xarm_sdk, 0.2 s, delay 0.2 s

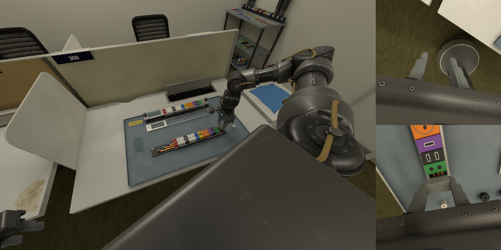R 363 -481 83, 0 0 -100, 96 -28 0, 44. L 360 350 207, 0 0 -100, 0 -100 0, 42. Base. Head -36 53. Camera 110 -44 687, 49 -36 -80, -59 -81 0
right.set_servo_cartesian([362.5, -481.4, 82.7, 179.9, 0.0, 73.9])
right.set_gripper_position(337)
left.set_servo_cartesian([359.5, 349.8, 207.1, 179.9, 0.0, 0.1])
left.set_gripper_position(323)
base.move(0.0, 0.0, 0.0)
head.move(-36.1, 52.8)

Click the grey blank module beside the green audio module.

right.set_servo_cartesian([362.9, -479.2, 51.0, 179.9, 0.0, 73.9])
right.set_gripper_position(260)
left.set_servo_cartesian([359.6, 349.9, 207.0, 179.9, 0.0, 0.1])
